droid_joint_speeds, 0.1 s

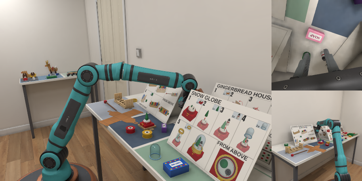R joints 57 24 78 10 74 -67, 556 -690 879, 19 3 -98, -14 99 1, 37. Camera -527 -1125 1366, 77 59 -26, 60 -80 -4

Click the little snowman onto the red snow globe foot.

[0.00, 0.00, 0.01, 0.00, -0.02, 0.00, 0.67]
